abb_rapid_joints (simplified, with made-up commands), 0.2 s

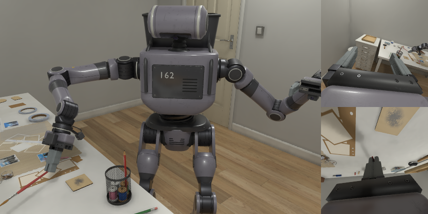R joints 78 69 -90 102 -127 59 -117, 534 -413 76, 56 -15 -82, 31 95 4, 4. L joints -9 46 56 114 -68 71 -34, 384 443 320, 81 -58 -7, -58 -82 3, 94. Torso joints 304. Camera 1281 34 591, -93 -9 -35, -10 100 0
T_ROB_R: MoveAbsJ [78.1,69.1,-90.0,102.2,-126.8,59.0,-116.8], v10, fine, tool0;
T_ROB_R: g_MoveTo 3.7;
T_ROB_L: MoveAbsJ [-9.1,46.3,56.4,113.8,-67.9,71.2,-34.3], v10, fine, tool0;
T_ROB_L: g_MoveTo 94.0;
Set_torso [303.9];

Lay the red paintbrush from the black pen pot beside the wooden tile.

T_ROB_R: MoveAbsJ [75.0,67.8,-91.4,99.1,-127.8,55.9,-119.0], v200, fine, tool0;
T_ROB_R: g_MoveTo 0.3;
